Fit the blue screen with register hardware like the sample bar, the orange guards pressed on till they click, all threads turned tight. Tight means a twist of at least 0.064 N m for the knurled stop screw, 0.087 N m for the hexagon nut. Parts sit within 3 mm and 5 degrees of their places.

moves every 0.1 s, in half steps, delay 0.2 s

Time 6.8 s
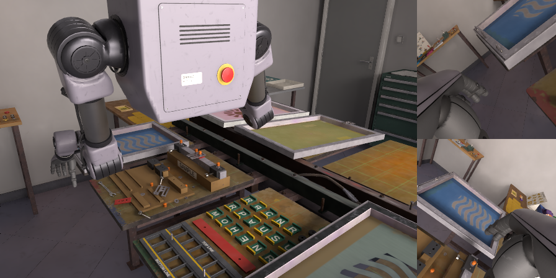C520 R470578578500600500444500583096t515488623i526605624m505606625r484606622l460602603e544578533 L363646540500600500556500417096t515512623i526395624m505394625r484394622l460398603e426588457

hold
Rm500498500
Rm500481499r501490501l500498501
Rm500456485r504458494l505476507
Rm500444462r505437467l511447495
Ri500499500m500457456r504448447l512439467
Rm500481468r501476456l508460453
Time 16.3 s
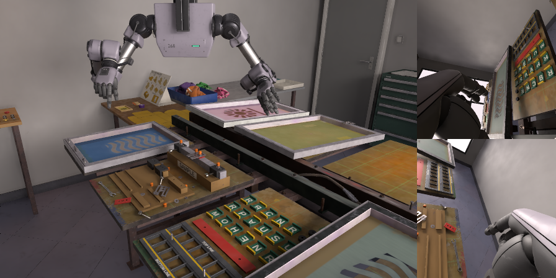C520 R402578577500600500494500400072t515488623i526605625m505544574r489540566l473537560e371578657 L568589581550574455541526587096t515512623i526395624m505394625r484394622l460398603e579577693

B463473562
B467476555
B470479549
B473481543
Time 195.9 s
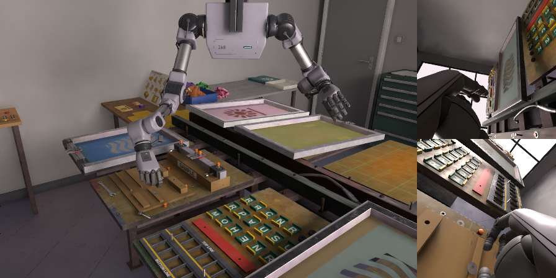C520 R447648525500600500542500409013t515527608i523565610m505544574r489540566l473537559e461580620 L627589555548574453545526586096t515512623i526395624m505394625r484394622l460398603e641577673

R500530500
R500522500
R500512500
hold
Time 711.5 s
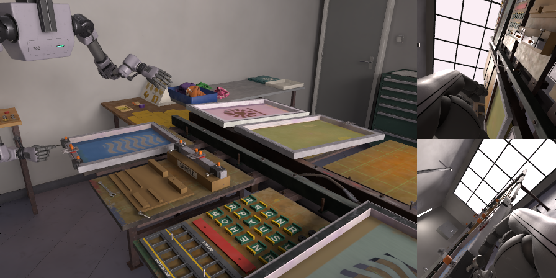C520 R297657644585501553552479417010t515528625i522564626m505543574r489540566l473538559e228585641 L438589696565574518449526582096t515512623i526395624m505394625r484394622l460398603e343577767

hold
hold
hold
R500498502
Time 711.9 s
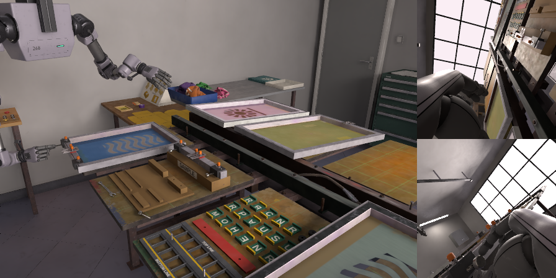C520 R297657644584501554551466421010t515528625i522564626m505543574r489540566l473538559e235590635 L438589696565574518449526582096t515512623i526395624m505394625r484394622l460398603e343577767

hold
hold
hold
Rt500502500i500499500
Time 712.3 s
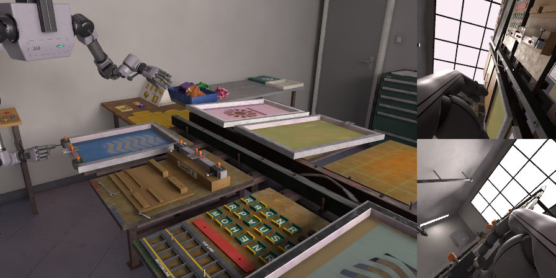C520 R297657644584500554551466421010t515528625i522564626m505543574r489540566l473538559e235590635 L438589696565574518449526582096t515512623i526395624m505394625r484394622l460398603e343577767

R500500502t500505500i499496500
R500500502502500500500t500506500i499495500
R500500502504500500500t500505500i499495500
R500500500508502505500t501501500i500498500
R500500500515502509500t501506498i499494498m500500499
R500500502542500526500t502512496i499489496m500500497r500500497l500500498
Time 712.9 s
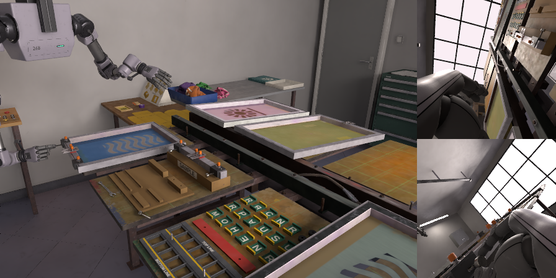C520 R297657645584500554551468420005t514532625i522561626m505543574r489540566l473538559e235590636 L438589696565574518449526582096t515512623i526395624m505394625r484394622l460398603e343577767

R500502502568498542500t502515495i499486494
R498500504576500549500t502513496i499489496m500500497r500500497l500500497
R498500502572500549500t503513496i499488495m500500497r500500497
R498500504564500544500i499487495m500500497l500500498
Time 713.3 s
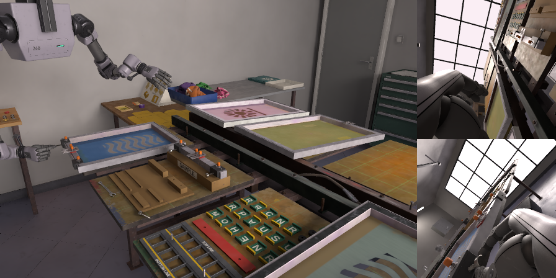C520 R297657645584499554554508416003t514534624i522559625m505543571r489540563l473538558e225583643 L438589696565574518449526582096t515512623i526395624m505394625r484394622l460398603e343577767

R498500504561500540500t504513496m500500497r500500497l500500498
R498500502555502537500m500500497r500501497l500500498
R498500502551500535500
R498500502553500535500m500500497r500501497l500501498
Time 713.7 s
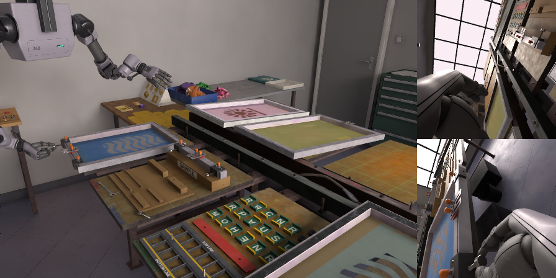C520 R297657645584499554545558432002t513534624i522559625m505543568r489540560l473538555e213573651 L438589696565574518449526582096t515512623i526395624m505394625r484394622l460398603e343577767

R500500502557500535500
R498500502563502540500
R498500502566500544500m500501498r500501499l500501498
R500500502578500551500
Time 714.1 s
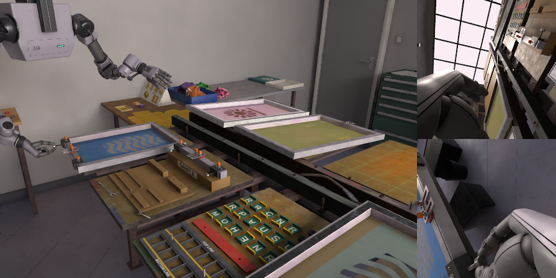C520 R297657646584499554526588460002t514534624i522559625m505543565r488541557l473539553e212568658 L438589696565574518449526582096t515512623i526395624m505394625r484394622l460398603e343577767

R498498502589500558500
R498498502595500563500
R500498500599498563500
R500500500597498561500
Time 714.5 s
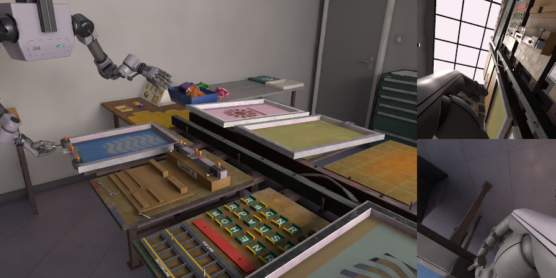C520 R297656646585500553490598516003t514534624i522559625m505544563r488542556l472539551e215570658 L438589696565574518449526582096t515512623i526395624m505394625r484394622l460398603e343577767

R498500500599500561500
R500498500601500563500
R500498500599498563500
R500498498601498561500
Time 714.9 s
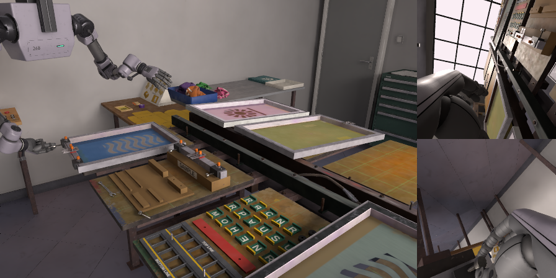C520 R297655646585500553455554571004t513532624i521558625m505544563r488542556l472539551e221581643 L438589696565574518449526582096t515512623i526395624m505394625r484394622l460398603e343577767

R500500498595500559500
R500500498565500540500t506515496i499490496m500501500r500501500l500501500
hold
R498500502506500503500
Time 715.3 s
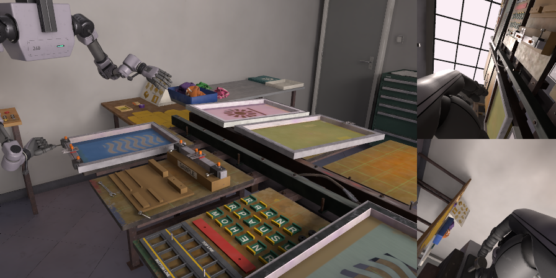C520 R297655645584501554448479583003t512532624i521558625m505544563r488542556l472539551e234590630 L438589696565574518449526582096t515512623i526395624m505394625r484394622l460398603e343577767

hold
Rt504512497i499491497
R498502502498500498500t502505499i500497499
R498502502490500495500t499500500i500501500
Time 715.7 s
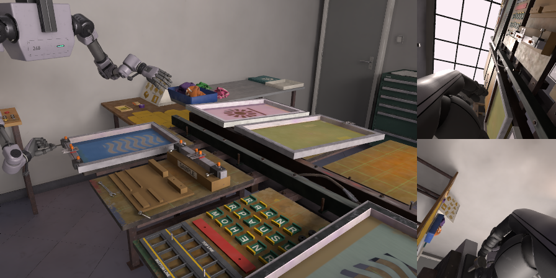C520 R297655645584500554448472581004t514532624i521558625m505545563r488543556l472540551e238591627 L438589696565574518449526582096t515512623i526395624m505394625r484394622l460398603e343577767

R498502502460502474500t500499500
R498502504426502453500i500501500
R498502504405502439500t501499500i500501500
R500502504403500437500t500498499i500503500
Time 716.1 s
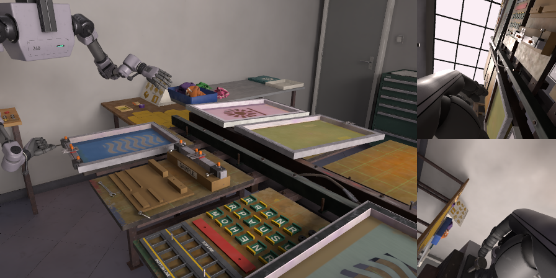C520 R297655645584500554446494584007t513530625i522559625m505545563r488543556l472540551e235590629 L438589696565574518449526582096t515512623i526395624m505394625r484394622l460398603e343577767

R500502502403500437500t500498499
R502504502401502437500t500498499
R500504500400502435500i500502500m500499503r500499502l500499502
R500504500399502437500t501500500m500499506r500499505l501498505
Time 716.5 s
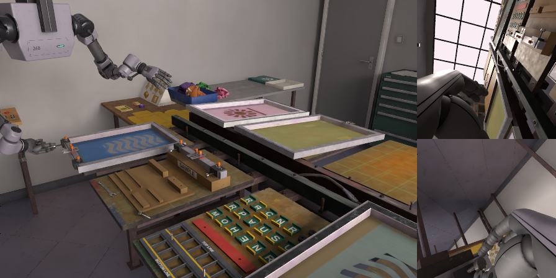C520 R296656646584500555460568561011t513528624i522562625m505545563r488543556l472540551e222582642 L438589696565574518449526582096t515512623i526395624m505394625r484394622l460398603e343577767

R502502498403504439500i500502500r500499505l501498506
R502502500407504441500t501501501m500500506r500499505l500499505
R500504500416502448500m500500505r500499505l500499503
R498504498428502455500t501501500m500499505r500499504l500500502
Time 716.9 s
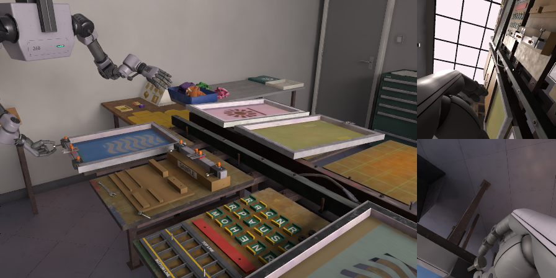C520 R297656646584499554500600501012t514527624i522564625m505544568r488542561l473538556e215571657 L438589696565574518449526582096t515512623i526395624m505394625r484394622l460398603e343577767

R500504498437502460500r500499503
R500502498441502463500l500500501
R500502498441502463500r500499501
R498502496443500463500
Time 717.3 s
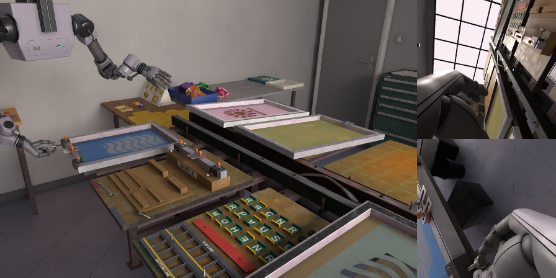C520 R297657646584500554531583453010t515528624i522564625m505543574r489541565l473538559e212568658 L438589696565574518449526582096t515512623i526395624m505394625r484394622l460398603e343577767

R500502496439500462500
R502500496430500455500
R502498496420500449500
R503498494415502444500
